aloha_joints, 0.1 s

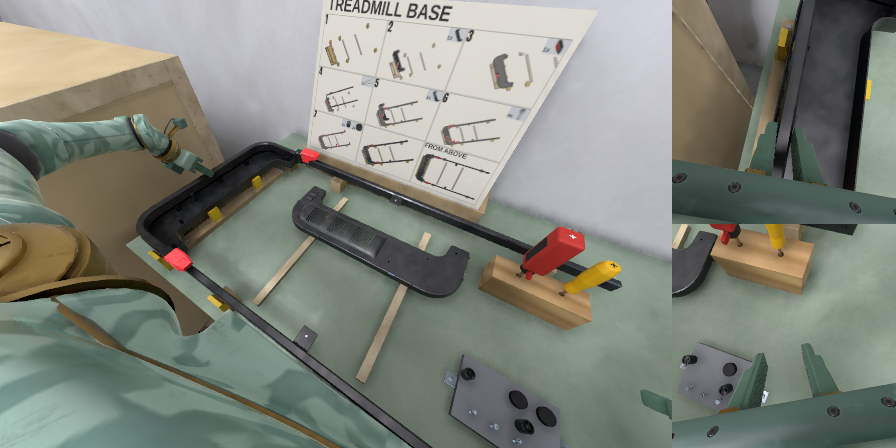R joints -11 65 19 132 -136 88 -25, 405 -353 153, 43 24 -87, 51 -86 1, 40. L joints 87 88 -105 59 -69 50 -57, 432 721 99, 50 2 -87, 0 -100 -2, 18. Torso joints 302. Base. Head 32 50. Camera 147 43 553, 54 34 -77, 53 -85 0
[1.525, 1.531, -1.832, 1.035, -1.199, 0.867, -0.993, 0.16, -0.190, 1.141, 0.326, 2.303, -2.371, 1.529, -0.429, 0.37, 0.302, 0.000, 0.000, 0.000, 0.560, 0.873]

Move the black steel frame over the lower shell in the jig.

[1.531, 1.546, -1.827, 1.057, -1.214, 0.863, -0.984, 0.00, -0.199, 1.136, 0.335, 2.301, -2.369, 1.529, -0.436, 0.37, 0.302, 0.000, 0.000, 0.000, 0.558, 0.873]
